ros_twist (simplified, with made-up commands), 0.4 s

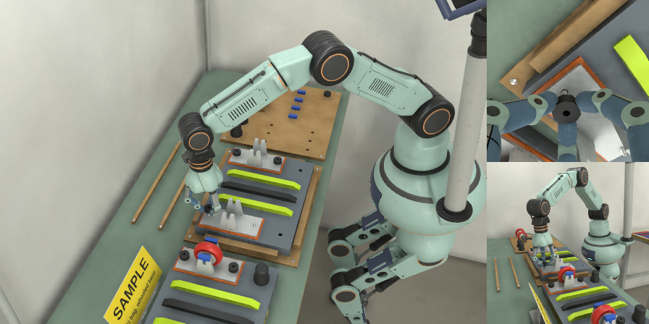R 529 239 68, -10 3 -99, -99 -13 9, 19, tips 0 -19 146, 15 8 146, -15 8 146. Base. Camera 384 1141 1074, 5 -73 -68, -100 -7 1

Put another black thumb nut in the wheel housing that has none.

twist: {linear: {x: 0.000, y: 0.000, z: -0.020}, angular: {x: 0.00, y: 0.00, z: 0.00}}
gripper: {position: 0.004}
thumb: {thumb_x: 0.000, thumb_y: 0.000, thumb_z: 0.000}
index: {index_x: 0.000, index_y: 0.000, index_z: 0.000}
middle: {middle_x: 0.000, middle_y: 0.000, middle_z: 0.000}
cmd_vel: {linear: {x: 0.000, y: 0.000}, angular: {z: 0.000}}
